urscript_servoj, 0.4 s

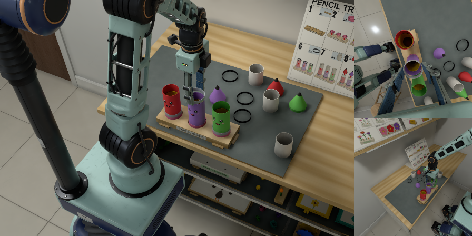R joints 15 10 19 128 -4 43 -84, 384 16 170, 0 1 -100, 100 1 0, 58. Torso joints 339. Base. Camera -486 -511 1189, 55 38 -74, 50 -86 -8
servoj([0.2626, 0.1716, 0.3250, 2.2327, -0.0707, 0.7506, -1.4684])
rq_move(147)
set_torso([0.339])
set_base([0.000, 0.000, 0.0000])

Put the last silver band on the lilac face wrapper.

servoj([0.2583, 0.1893, 0.3222, 2.2437, -0.0810, 0.7232, -1.4592])
rq_move(154)
